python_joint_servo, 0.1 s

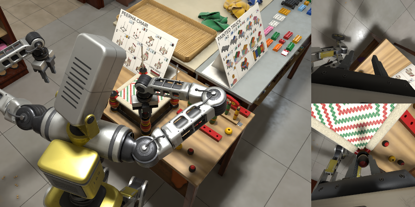R joints 106 39 -104 127 98 -79 59, 327 -111 875, 0 1 -100, 45 -90 0, 31. L joints 130 82 -117 115 -80 99 -55, 349 379 943, 0 0 -100, 100 5 0, 54. Torso joints 317. Base. Camera -367 -395 1899, 59 20 -78, 32 -95 0
right.servo_j([1.851, 0.678, -1.817, 2.215, 1.703, -1.382, 1.036])
right.gripper.move(0.031)
left.servo_j([2.267, 1.439, -2.037, 2.012, -1.395, 1.734, -0.952])
left.gripper.move(0.054)
torso.move(0.317)
base.move(0.000, 0.000, 0.000)

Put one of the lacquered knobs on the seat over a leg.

right.servo_j([1.856, 0.680, -1.829, 2.211, 1.710, -1.369, 1.524])
right.gripper.move(0.022)
left.servo_j([2.265, 1.440, -2.038, 2.012, -1.397, 1.732, -0.952])
